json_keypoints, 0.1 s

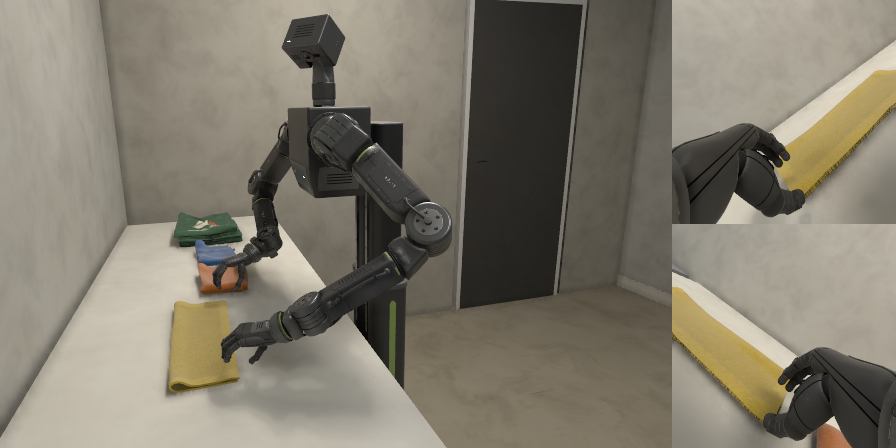R 340 -89 856, 35 27 -90, 90 17 41, 36, tips 13 15 104, 18 64 105, 3 64 105, -11 64 102, -24 66 92. L 338 333 855, 34 -30 -89, -89 21 -41, 37, tips 13 -15 104, 18 -64 105, 3 -64 105, -10 -64 102, -23 -67 92. Base. Camera 391 1268 1372, -27 -93 -24, -96 28 -2
{"right": {"points": [298.1, -121.0, 963.9, 315.1, -93.4, 845.0, 365.7, -83.7, 867.9], "thumb": [12.7, 14.8, 104.1], "index": [17.5, 63.9, 105.1], "middle": [3.0, 63.8, 105.0], "ring": [-11.0, 64.1, 102.2], "little": [-23.6, 66.4, 91.8]}, "left": {"points": [297.5, 369.2, 962.5, 312.6, 339.0, 843.9, 363.1, 327.1, 866.9], "thumb": [12.8, -14.5, 104.0], "index": [17.6, -63.9, 105.2], "middle": [3.5, -64.0, 105.2], "ring": [-10.5, -64.4, 102.3], "little": [-22.6, -66.6, 92.1]}, "base": [0.0, 0.0, 0.000]}

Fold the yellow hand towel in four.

{"right": {"points": [306.2, -130.5, 991.4, 310.7, -106.2, 870.3, 365.0, -91.4, 889.9], "thumb": [12.7, 12.6, 104.1], "index": [17.5, 65.7, 105.1], "middle": [3.0, 66.1, 104.9], "ring": [-11.0, 66.4, 102.3], "little": [-23.6, 67.9, 91.8]}, "left": {"points": [306.4, 366.1, 989.4, 309.2, 341.9, 868.2, 362.3, 323.2, 887.8], "thumb": [12.7, -13.4, 104.0], "index": [17.6, -65.7, 105.2], "middle": [3.5, -65.8, 105.2], "ring": [-10.5, -66.2, 102.3], "little": [-22.6, -68.1, 92.1]}}
